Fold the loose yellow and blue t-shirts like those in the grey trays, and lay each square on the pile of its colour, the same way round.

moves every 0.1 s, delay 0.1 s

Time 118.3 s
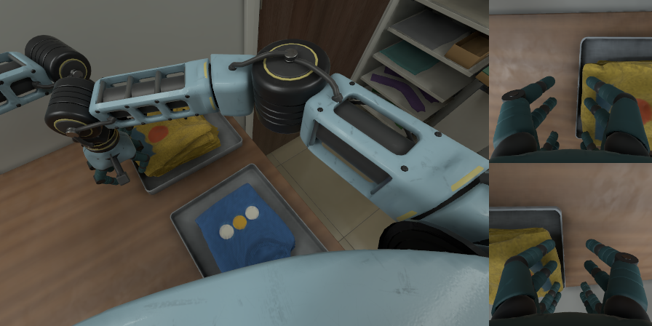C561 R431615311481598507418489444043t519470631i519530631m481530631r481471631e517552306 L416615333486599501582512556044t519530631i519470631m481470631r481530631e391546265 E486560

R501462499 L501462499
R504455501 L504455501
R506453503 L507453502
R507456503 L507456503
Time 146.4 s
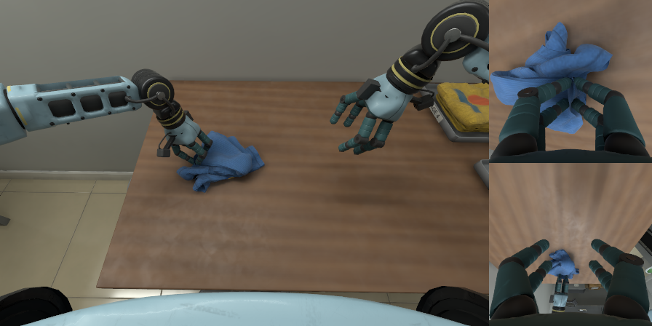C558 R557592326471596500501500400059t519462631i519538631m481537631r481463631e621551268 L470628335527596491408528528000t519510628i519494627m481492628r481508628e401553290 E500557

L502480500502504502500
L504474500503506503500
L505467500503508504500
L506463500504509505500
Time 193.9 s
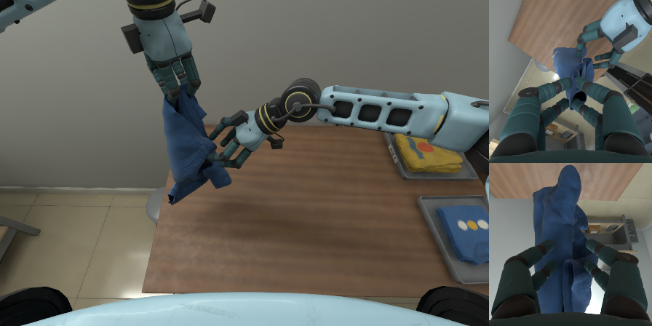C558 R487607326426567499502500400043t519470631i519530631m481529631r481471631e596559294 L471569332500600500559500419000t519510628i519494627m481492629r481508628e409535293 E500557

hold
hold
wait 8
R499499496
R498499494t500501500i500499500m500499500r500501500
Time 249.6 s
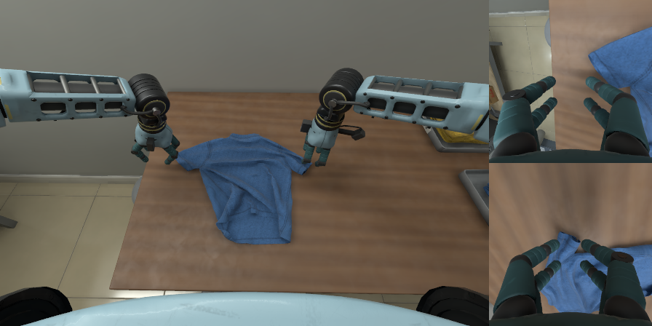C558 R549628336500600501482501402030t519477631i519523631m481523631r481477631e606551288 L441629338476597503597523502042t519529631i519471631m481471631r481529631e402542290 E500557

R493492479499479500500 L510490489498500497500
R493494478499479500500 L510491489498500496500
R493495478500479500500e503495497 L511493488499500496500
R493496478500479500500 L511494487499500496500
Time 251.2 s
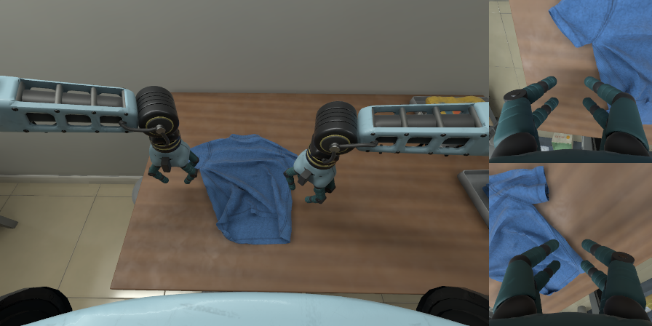C558 R539626308500600500575500433032t519476631i519524631m481524631r481476631e609550285 L460626319491600501600509502038t519527631i519473631m481473631r481528631e400542289 E500557

R492503479500480500500 L521503479499500497500i500501500r500499500e509499506
R491503479499480500500 L521503478
R491504479499479500500t500499500i500501500m500501500 L523504478500500497500
R491505478500479500500r500499500 L523505478500500497500
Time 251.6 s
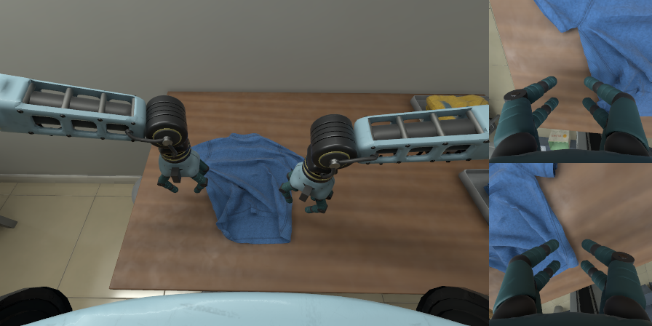C558 R536626302500600500589500454032t519476631i519524631m481524631r481476631e607549287 L467626312494600500600506502037t519527631i519473631m481473631r481527631e404541292 E500557

R491506478500480500500 L523506478500500497500m500501500
R491506479500481500500 L522507478500500497500
R491506481500483500500 L521507479
R492506483500484501500 L518506481500500498500
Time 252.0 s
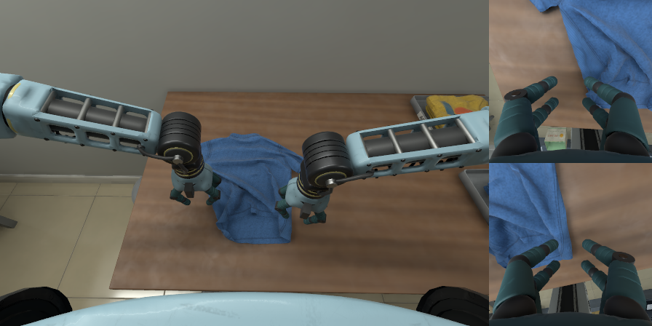C558 R533628294500600500597500477033t519475631i519525631m481525631r481475631e605550289 L475628304497600500600503502037t519527631i519473631m481474631r481527631e408542295 E500557

R493506485499486501500 L516506483500500498500
R494506486499488500500e493500506 L515505485500500498500
R495505488500490500500 L513505487t500499500r500499500
R496504490500492500500 L511504489t500497499i500504499m500504499r500495499
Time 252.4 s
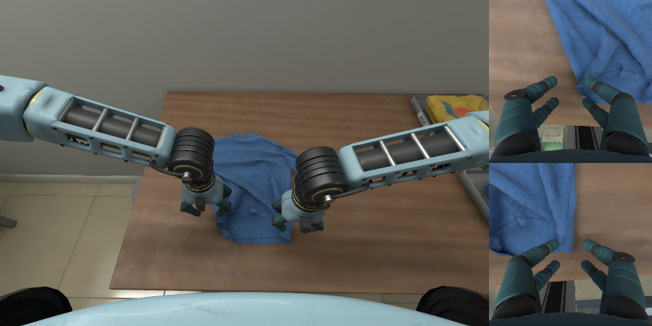C558 R530631289500600500600500493033t519475631i519525631m481525631r481475631e602551291 L481630299499600500600501502037t519527631i519473631m481474631r481527631e412544297 E500557

R497503492500493500500 L508504491500500499500t500494499i500510498m500509498r500490498
R498502494500495500500 L506502494t500500501i500500501m500500501r500501500
L503501497500500499500t500502501i500497501m500497501r500503501
R499500498 Li500495501r500505501
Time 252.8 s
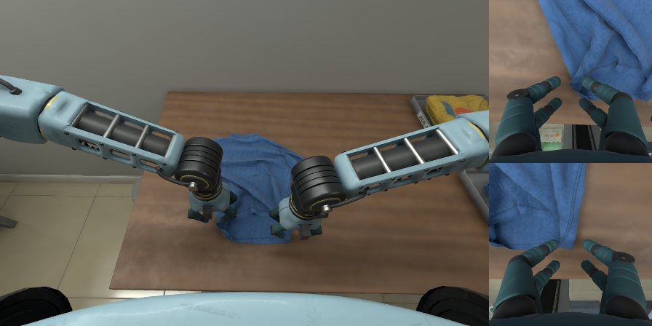C558 R530632287500600500600500501033t519475631i519525631m481525631r481475631e601552292 L484632296499600500600501502030t519524631i519478631m481478630r481522630e414545298 E500557

hold
hold
hold
L500499499500498500500
L500499499500496500500
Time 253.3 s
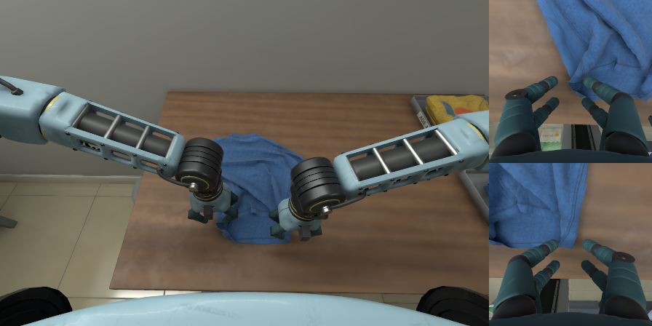C558 R529632287500600500600500501033t519475631i519525631m481525631r481475631e601552292 L484632296500600500600500502036t519526631i519474631m481474631r481526631e414545298 E500557

R501499499 L501500499500493500500
R502499500 L501500499501491499500
R502500500 L502500499501489499500
R502500500i500501500 L502500499501487499500t500499500i500502500m500501500r500498500
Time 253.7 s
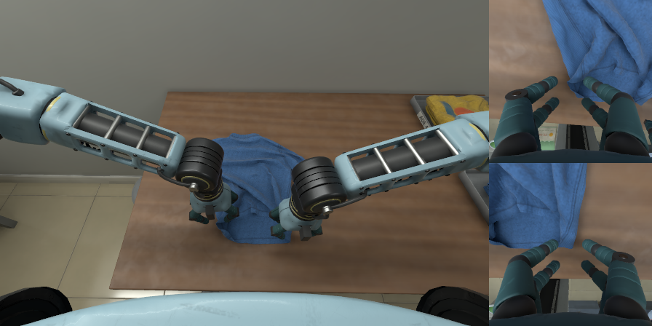C558 R530632287500600500600500501033t519475631i519525631m481525631r481475631e602551291 L484632296501600501599499512036t519526631i519474631m481474631r481526631e414546298 E500557

R502500500 L502500499501484500500i500501500r500499500
R503500500 L503500500501482499500i500502500r500498500
R503500500 L503500500501480499500i500501500r500499500e502501501
R503500500t500499500m500501500r500499500 L504501500501479499500t500499500i500502500m500501500r500498500
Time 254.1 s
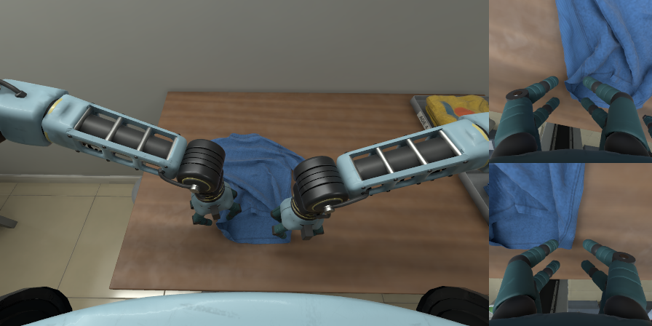C558 R531632287500600500600500501034t519475631i519525631m481525631r481475631e603551290 L485632297501600502595498532033t519525631i519476631m481475631r481524631e415547298 E500557

R503500500 L504501500501479499500i500499500r500501500
R503500500 L504502500501479499500t500499500i500502500m500501500r500499500
R503500500 L503502500501479499500i500499500r500501500
R503500500 L503502500501479499500i500501500r500499500
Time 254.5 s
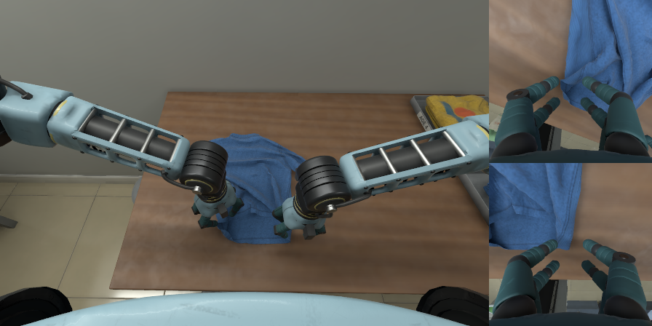C558 R532632288500600500600500501035t519474631i519526631m481526631r481474631e604551290 L487633297501600503583497556032t519524631i519476631m481476631r481524631e416548299 E500557

R503500501 L504501500501479499500
R503500501 L504501500501479499500
R503501501 L504502500501479499500
R503501500t500499500i500501500m500501500 L504503500501479499500t500499500i500502500m500501500r500499500e505503502
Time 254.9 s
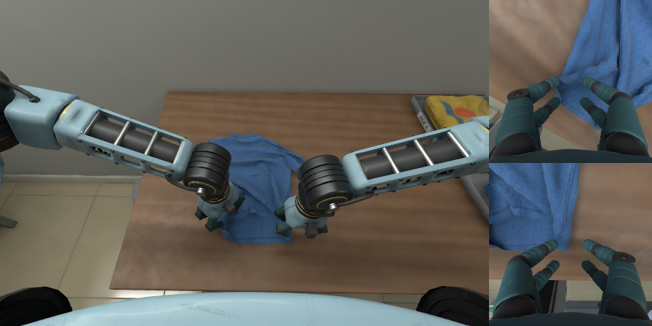C558 R533632288500600500600500501035t519474631i519526631m481526631r481474631e605551289 L488633297502600505566495575031t519524631i519477631m481476631r481523631e417550299 E500557

R503501500 L504503500501479499500i500501500
R503500500 L504503500501479499500
R503500500 L504503500501479499500
R502500501r500499500 L504503500501479499500t500499500i500501500r500499500
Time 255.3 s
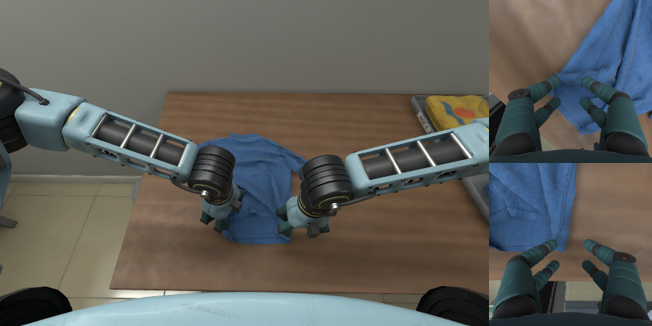C558 R534633289500600500600500501037t519473631i519526631m481526631r481474631e606551288 L490635298501600506545494589029t519523631i519478631m481477631r481523631e418552300 E500557

R502500501 L504503500501479499500i500499500m500501500r500499500
R502501501 L505504500501479499500i500501500
R502501500 L505504500501479499500i500500501
R502501500t500499500i500501500m500501500r500499500 L505505500501479499500t500499500i500501500r500499500
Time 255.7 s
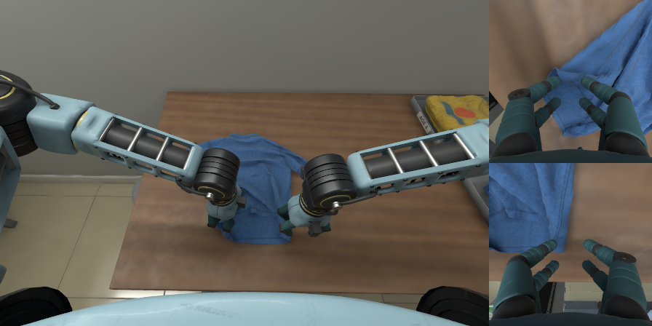C558 R535633289500600500600500501037t519473631i519526631m481526631r481473631e606551287 L491636298501600507521493598028t519522631i519478631m481477631r481522631e420554301 E500557

R503501500 L504506501501479499500m500501500r500500501
R503501501 L504508501501479499500r500501500e506506502
R502501501i500501500 L504510501501480498500r500501500
R502501501 L504512501501480498500r500499500
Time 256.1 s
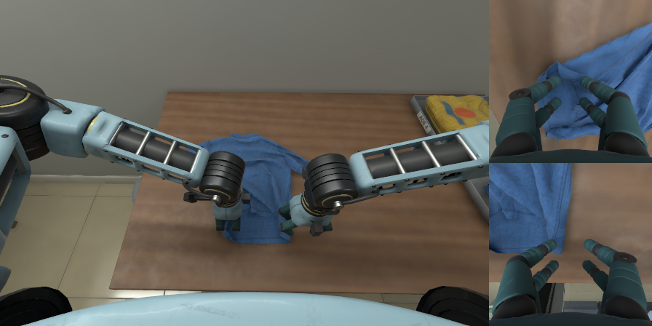C558 R536633290500600500600500501038t519473631i519527631m481527631r481473631e607551286 L493638299500600508496492600027t519521631i519479631m481478631r481522631e422556301 E500557

R501501501 L504513501501482498500r500499500
R501502501m500501500 L503513501501484499500
L503512501501487499500
R501501500 L502511500501489499500
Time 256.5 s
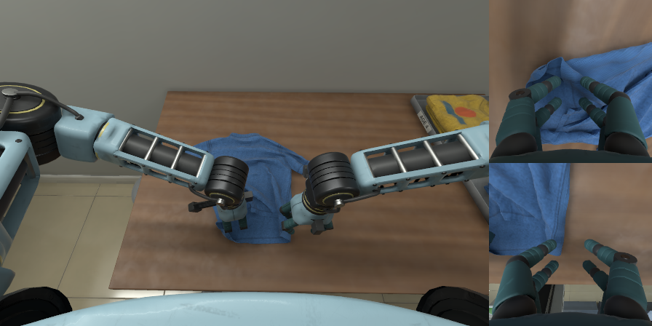C558 R537634290500600500600500501039t519473631i519527631m481528631r481473631e608551286 L494643300500600509475491596026t519521631i519479631m481478631r481521631e424560301 E500557

L502508500501491499500
R500500500 L501506500501493499500
hold
hold
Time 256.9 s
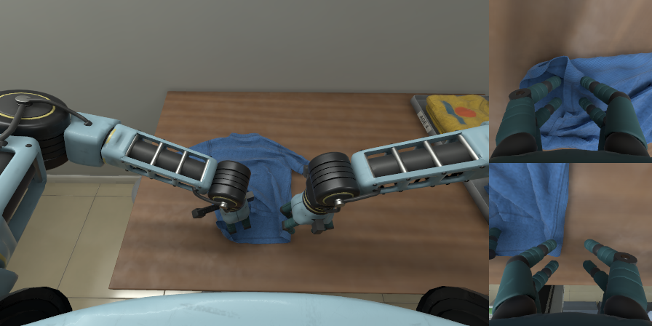C558 R537634291500600500600500501039t519473631i519527631m481528631r481473631e608552286 L495645300500599510466490594026t519521631i519479631m481478631r481521631e424563301 E500557

hold
R500500499 L499500500
L499500501r500499500
Lt500493498i500510497m500510497r500489497
L499499501t500486495i500521492m500520493r500479492
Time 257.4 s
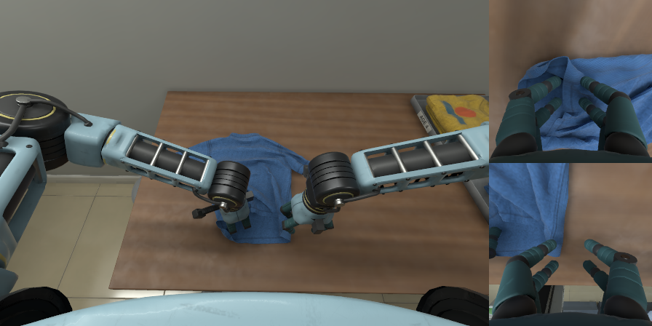C558 R537634291500600500600500501039t519473631i519527631m481528631r481473631e608552286 L495646300500599510466490594024t519520631i519480631m481480631r481519631e424563301 E500557

L499499502t500478490i500533483m500532484r500468483
Lt500479490i500531482m500530483r500470482
L499500501t500488495i500517491m500517491r500483491
Lt500493499i500510497m500509497r500491497
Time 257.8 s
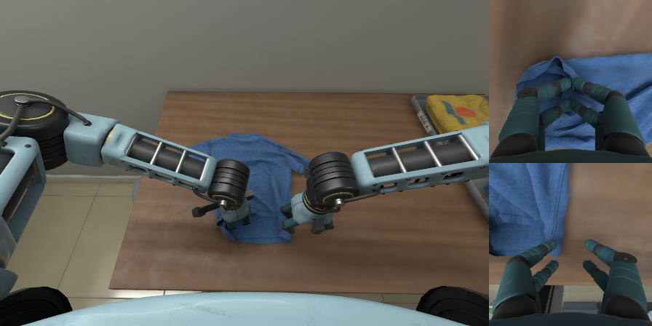C558 R537634291500600500600500501039t519473631i519527631m481528631r481473631e608552286 L495645301500599510466490594000t519510627i519494626m481494626r481504626e424562301 E500557

Lm500508497r500492497
Lt500494498i500509496m500508497r500492497
Lt500488495i500517491m500517492r500484492
Lm500516492
Lt500481490i500526483m500525484r500475484
Lt500479488i500529479m500528480r500472480
Lt500478487i500530478m500529479r500472479
hold
Lr500472479
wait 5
L498497498
R499500499500500499500t500499500i500501500r500499500 L497495496
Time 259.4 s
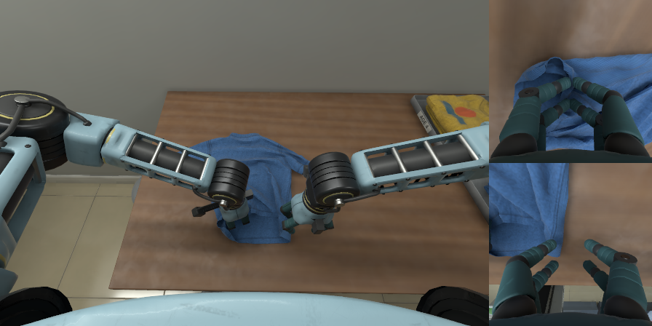C558 R537634291500600500600500501039t519473631i519527631m481528631r481473631e608552286 L495645301500599510466490594000t519509629i519494628m481494627r481504627e424562301 E500557

R498499499 L496492494500502500500
R497499499500500498500t500499500m500501500r500498500 L495490492500503500500
R497499499500500497500i500501500 L492488491500504500500
R496500499500500496500t500499500 L490488489500504501500
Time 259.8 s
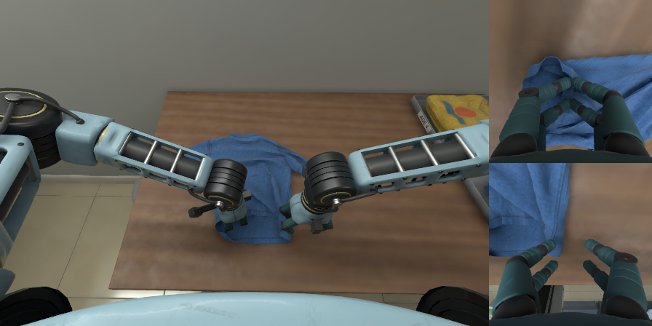C558 R536634291502600500600498501041t519472631i519528631m481528631r481471631e606552287 L493642299500599510469490595000t519509629i519494628m481494627r481504627e422561301 E500557

R495500499500500496500m500501500 L489490488500504501500
R494500499501500495500i500501500 L488492486500504501500
R493500500501500494500 L487495485499504500500
R492501500500500494500 L486496485499504500500
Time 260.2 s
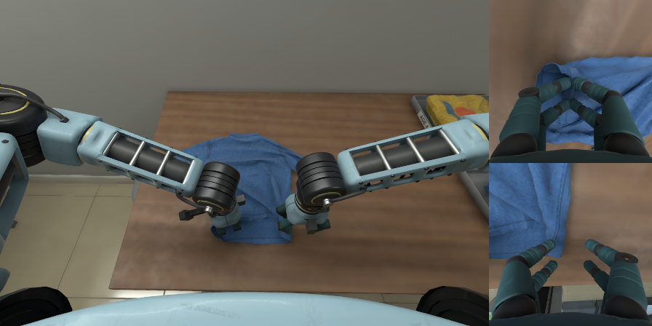C558 R535634291508600500600492501042t519471631i519529631m481529631r481471631e601552291 L489639295500599510474490596000t519509629i519494628m481494627r481504627e418559300 E500557

R491501500500500494500 L484497485500504500500
R491502500500500494500t500499500i500501500m500501500r500499500 L484497485500504501500e488495495
R491502499500500493500 L484498485500504501500e488494495
R491502499500500493500 L484498486500504501500
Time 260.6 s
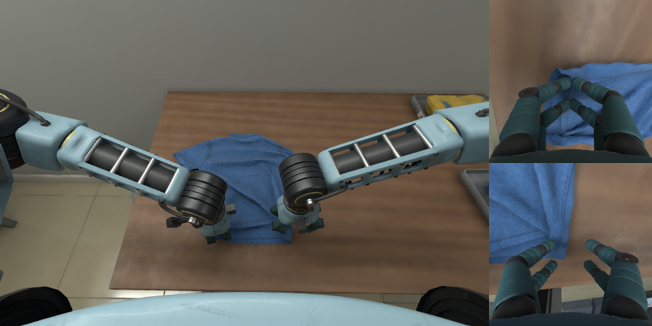C558 R532635291516599500599484501043t519470631i519530631m481529631r481471631e594553296 L484639290500599510478490597000t519509629i519494628m481494627r481504627e413558298 E500557

R491502500501500493500 L484500487500504501500
R491502500501500493500 L484502488500504501500
R491502500500500492500 L484505489500505501500
R492502499500500492500 L484507490500505501500
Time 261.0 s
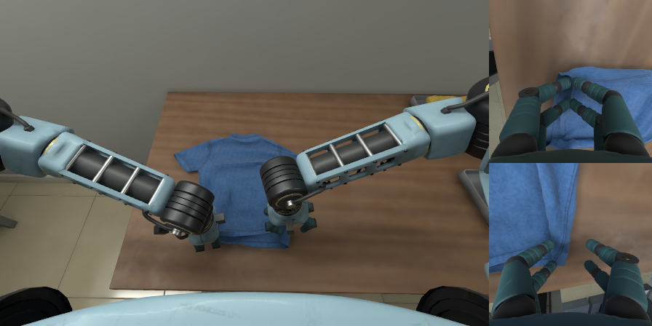C558 R529636291525597500597475501044t519470631i519530631m481530631r481470631e585554300 L478640286500599510483490598000t519509629i519494628m481494627r481504627e409557295 E500557

R492502500500500492500 L486508491499504501500
R494501499501500493500 L488508492499503500500
R495501499501499495500 L491507493500503500500
R497501499500499497500 L493505495
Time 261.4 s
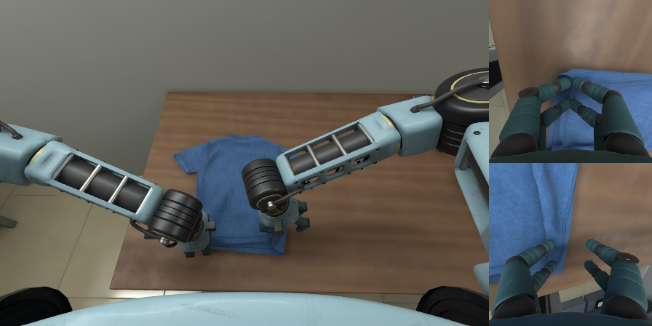C558 R527637292533594501594467501044t519470631i519530631m481530631r481470631e578555302 L474642283500600510488491599000t519509629i519494628m481494627r481504627e405558293 E500557

R498500499500500498500 L496503497
R500500500
hold
hold
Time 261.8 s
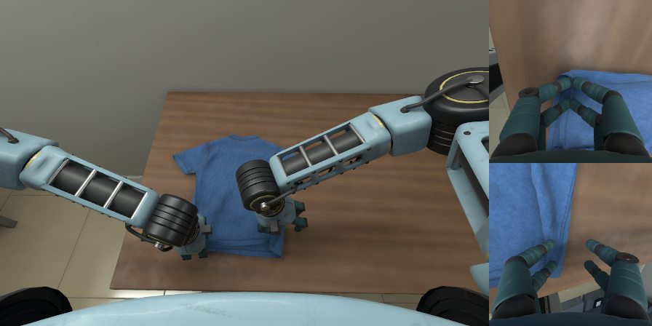C558 R527637292535594500594465501044t519470631i519530631m481530631r481470631e577555303 L473643283500600510489490599000t519509629i519494628m481494627r481504627e404559292 E500557

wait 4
R501500499
hold
hold
hold
R498499498
R496499496
R492500495
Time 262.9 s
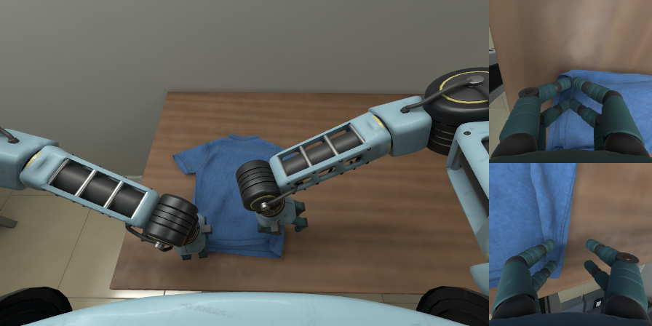C558 R526637291535594500594465501044t519470631i519530631m481530631r481470631e576555303 L473643283500600510489490599000t519509629i519494628m481494627r481504627e404559292 E500557

R490501494
R488502493
R488502492
R488504492
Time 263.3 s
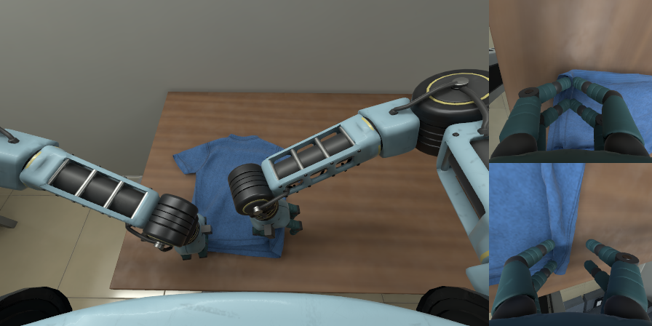C558 R522638289535594500594465501044t519470631i519530631m481530631r481470631e572557304 L473643283500600510489490599000t519509629i519494628m481494627r481504627e404559292 E500557

R490505492
R493507492
R497509493500500501500
R501511494
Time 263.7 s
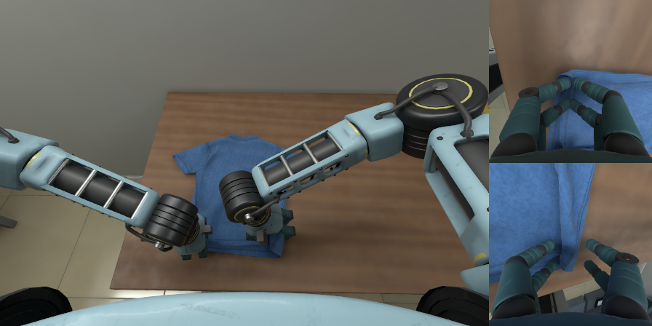C558 R520640287535594500594465501044t519470631i519530631m481530631r481470631e569559304 L473643283500600510489490599000t519509629i519494628m481494627r481504627e404559292 E500557

R504512495
R508509495
R511505497
R515501498
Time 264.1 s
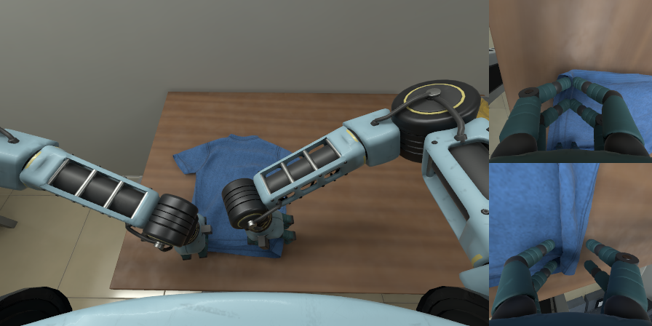C558 R522643286534594500594466501044t519470631i519530631m481530631r481470631e570561303 L473643283500600510489490599000t519509629i519494628m481494627r481504627e404559292 E500557

R518500499
R519500500
R520500501
R519500500
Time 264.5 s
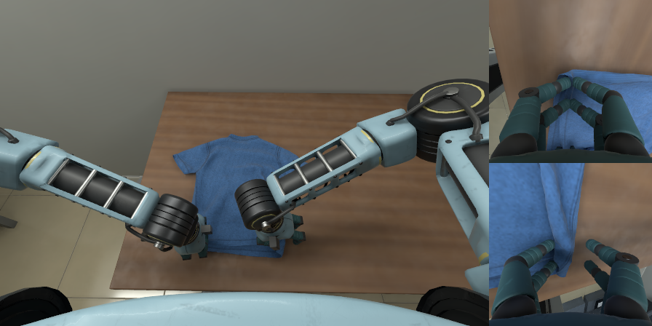C558 R528644286534594500594466501044t519470631i519530631m481530631r481470631e576559303 L473643283500600510489490599000t519509629i519494628m481494627r481504627e404559292 E500557

R518500500
R517500500
R517500500
R518500500e514493496
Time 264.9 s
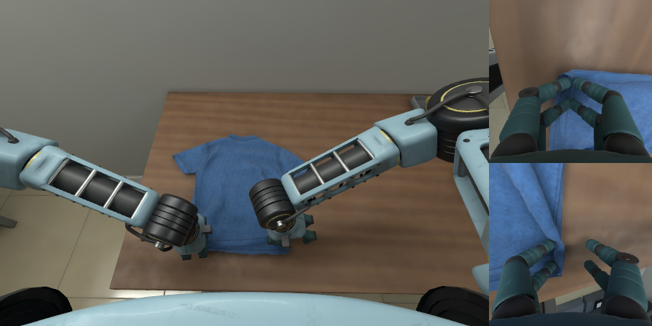C558 R534644286534594500594466501044t519470631i519530631m481530631r481470631e582558301 L473643283500600510489490599000t519509629i519494628m481494627r481504627e404559292 E500557

R518500500
R518500500
R517500500
R515500500
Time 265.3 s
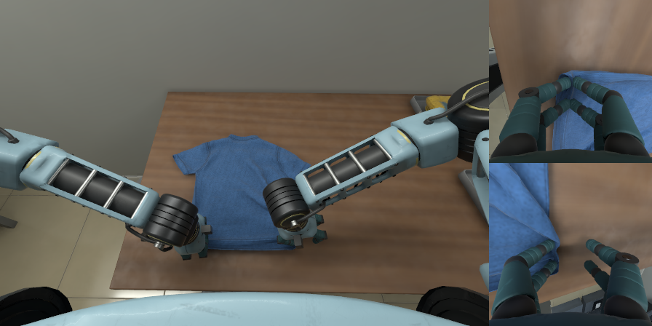C558 R540644286534594500594466501044t519470631i519530631m481530631r481470631e587556299 L473643283500600510489490599000t519509629i519494628m481494627r481504627e404559292 E500557

R514500500
R512499500
R511499499
R508500499r500501499
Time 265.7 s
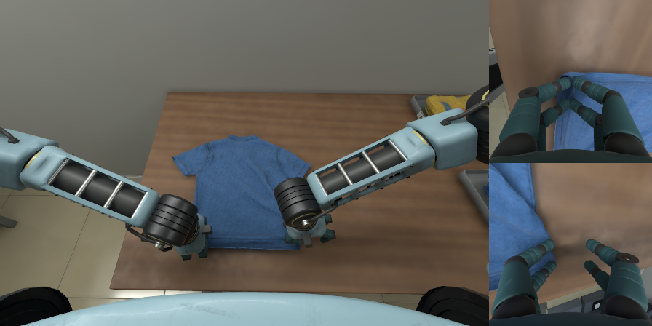C558 R544644287534594500594466501044t519470631i519530631m481530631r481469631e591554298 L473643283500600510489490599000t519509629i519494628m481494627r481504627e404559292 E500557

R506500499
hold
hold
hold
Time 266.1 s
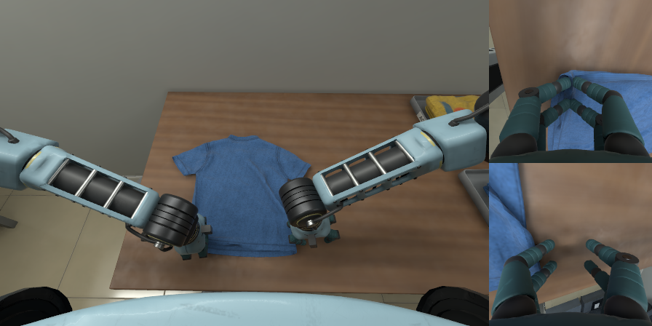C558 R546644287534594500594466501044t519470631i519530631m481530631r481470631e592554297 L472643283500600510489490599000t519509629i519494628m481494627r481504627e404559292 E500557

hold
Rr500500501
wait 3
L501501499t500479488i500530479m500528480r500472480
L501502499t500485493i500521487m500520488r500481488
Lt500499499i500502499m500502499r500500499
L500501499t500510502i500488503m500488503r500514503
Lt500512503i500485504m500486504r500515504
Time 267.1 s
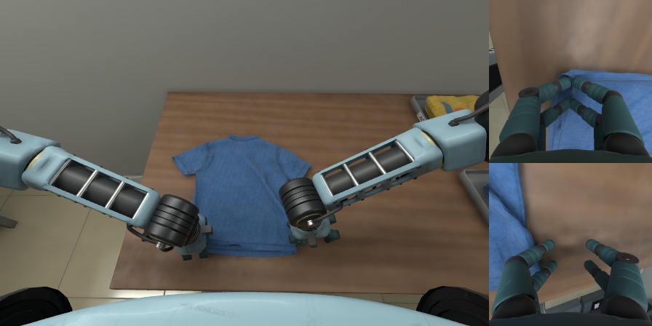C558 R546644287534594500594466501044t519470631i519530631m481530631r481470631e592554297 L473644283500600510489490599000t519510629i519493628m481493628r481506628e404559292 E500557

Lt500511502i500485503
Lt500504501i500492502
Li500498500m500497500
hold
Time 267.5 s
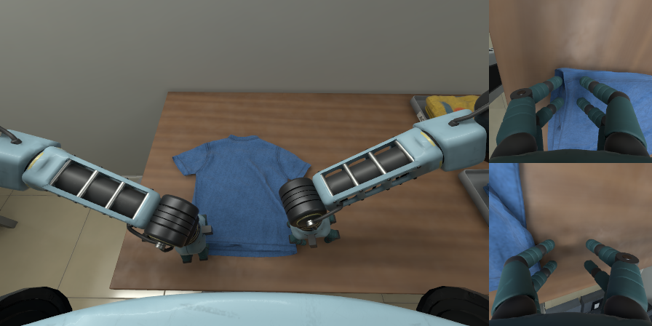C558 R546644287534594500594466501044t519470631i519530631m481530631r481470631e592554297 L473644283500600510489490599025t519520631i519479631m481480631r481519631e404559292 E500557

Lm500499500r500501500
R501496500500500501500 L499495498499501500500r500501500
R501490500500500502500t500501500i500499500m500499500r500501500 L499489495498502500500t500501500i500499500m500498500r500502500
R501481499500499504500 L498481493496502500500e494485498
R500474499500500506500t500503500i500498500m500498500r500502500 L497474492494503500500t500502500i500498500m500498500r500502500
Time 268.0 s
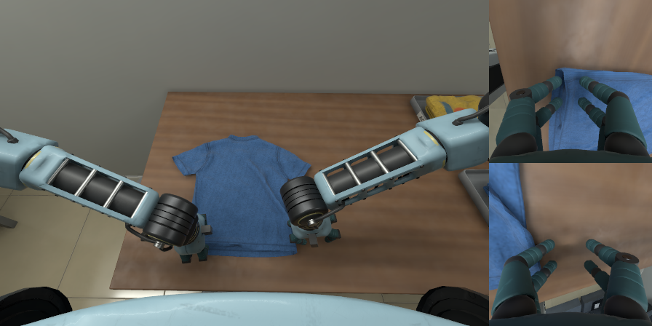C558 R546642287532595500595468501043t519470631i519530631m481529631r481470631e595552296 L472642282500600508490492599025t519521631i519480631m481479631r481520631e403557292 E500557

R499473499500500507500t500504499i500495499m500494499r500506499 L495473495493505501500
R497476500500500508500t500502500i500499500m500499500r500502500 L492476500494509501500i500498500m500499500r500502500
R490481500500500509500t500504499i500494499m500494499r500506499 L487481509496512501500t500501500r500501500
R480485500500500509500t500501500i500498500m500499500r500501500 L483484521498515500500m500499500r500501500
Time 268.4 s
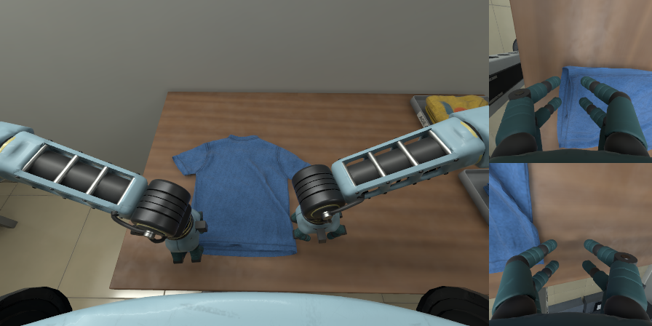C558 R545633287524597501597476502037t519473631i519527631m481526631r481474631e601547292 L470633281500600501498499600028t519522631i519478631m481478631r481522631e399550289 E500557

R467487498500500509500t500503499i500496499m500495499r500505499 L478487534499517500500
R457489497500500509500t500501500i500499500m500500501r500501500e478498515 L475490545500518500500t500501500i500499500m500499500r500501500
R450492496500500510500t500502500i500497500m500496500r500504499e469501518 L474492553500518500500
R447494496500500510500t500499501i500501501m500500501r500500501e466502519 L474493557500519500500t500501500m500499500
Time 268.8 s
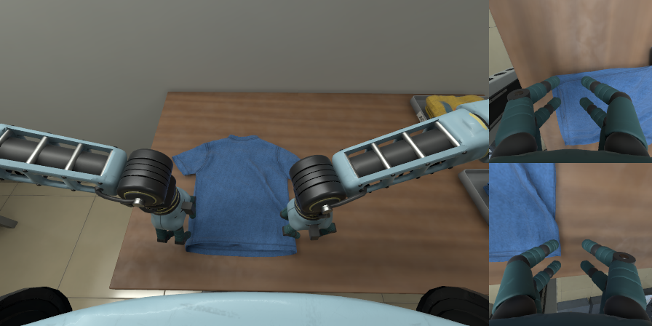C558 R533629287513599501599487502032t519476630i519524630m481523631r481477631e595547296 L463629293500600500518500598030t519523631i519477631m481477631r481523631e392546282 E500557

R446495496500500510500t500503500i500496500m500494499r500505499 L477494555501519500500
R447496496500500509500t500500501i500500501m500500501r500499500 L480496551501518500500
R449499496500500507500t500503499i500496499m500496499r500504499 L485499545501518500500
R451501496t500501500i500500501m500501500r500499500 L489501541501518501500i500499500m500499500r500501500
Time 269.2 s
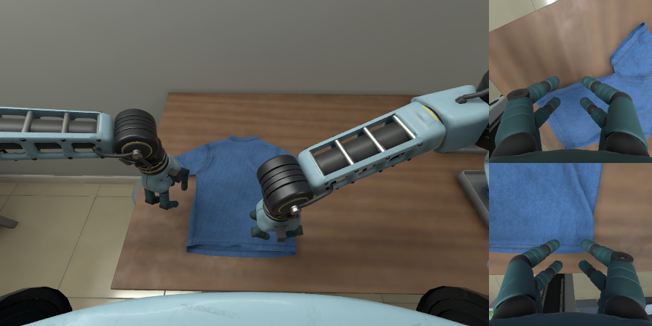C558 R515628286503600501600497502029t519477631i519522631m481521631r481479630e582550301 L455628312501600499539501592031t519524631i519476631m481476631r481523631e391545281 E500557

R452504496m500501500r500499501 L492503538501518501500
R453506496r500499501 L494505536501518500500
R452508496 L497508535501518500500
R452510496t500501500i500499499m500499500 L499510534501517500500t500501500
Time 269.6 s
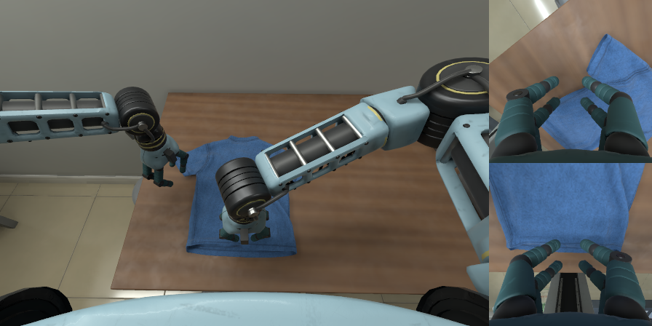C558 R498630285501600500600499502027t519478631i519522632m481521631r481479631e565554304 L452630326500600499558501582032t519524631i519476631m481476631r481524631e395546285 E500557

R452512496t500503499i500494498m500496499r500504499 L501512533501517500500
R453514496t500501500i500499500m500499500r500501500 L503513531501516500500
R457514497t500502500i500495499m500496499r500505499 L505513527501515500500
R463513497t500500501i500501501m500501501r500499501 L506513522501513500500
